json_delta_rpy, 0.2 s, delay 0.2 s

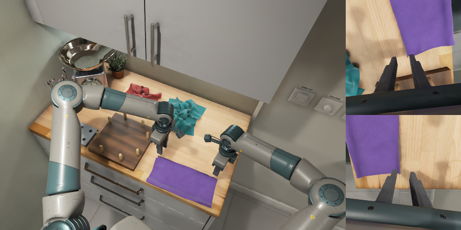R 572 -109 71, -1 0 -100, 99 -14 -1, 30. L 560 155 71, -2 0 -100, -100 9 1, 30. Base. Camera 19 -74 1092, 57 20 -79, 41 -91 6

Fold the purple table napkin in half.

{"left": {"position": {"x": -0.1, "y": -0.1, "z": 0.4}}}
